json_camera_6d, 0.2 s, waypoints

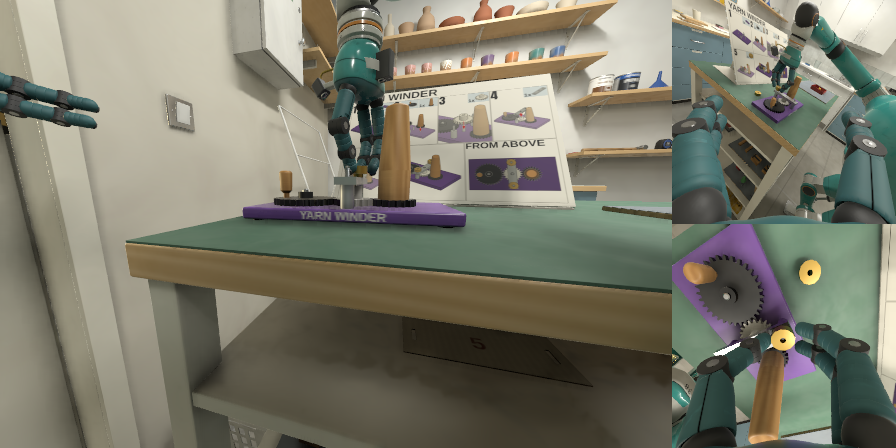R 33 -87 324, 1 98 18, 58 -15 80, 26, tips 0 -23 145, 12 20 146, -12 20 146. L -301 -153 214, 95 2 30, 30 -17 -94, 126, tips 0 75 145, 12 -74 147, -12 -74 147. Base. Camera 43, 0 -98 -18
{"right": {"position": [0.033, -0.087, 0.324], "rotation": [-0.815, -0.095, 0.572, 0.580, -0.150, 0.801], "gripper": 0.026, "thumb": [0.000, -0.023, 0.145], "index": [0.012, 0.020, 0.146], "middle": [-0.012, 0.020, 0.146]}, "left": {"position": [-0.301, -0.153, 0.214], "rotation": [-0.034, -0.986, 0.164, 0.296, -0.166, -0.941], "gripper": 0.126, "thumb": [0.000, 0.075, 0.145], "index": [0.012, -0.074, 0.147], "middle": [-0.012, -0.074, 0.147]}, "base": [0.000, 0.000, 0.000]}

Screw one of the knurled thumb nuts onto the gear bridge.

{"right": {"position": [0.033, -0.087, 0.324], "rotation": [-0.992, -0.014, 0.122, 0.122, -0.183, 0.976], "gripper": 0.020, "thumb": [0.000, -0.022, 0.145], "index": [0.012, 0.016, 0.146], "middle": [-0.012, 0.015, 0.146]}, "left": {"position": [-0.301, -0.153, 0.214], "rotation": [-0.034, -0.986, 0.163, 0.296, -0.166, -0.941], "gripper": 0.126, "thumb": [0.000, 0.075, 0.145], "index": [0.012, -0.074, 0.147], "middle": [-0.012, -0.074, 0.147]}, "base": [0.000, 0.000, 0.000]}
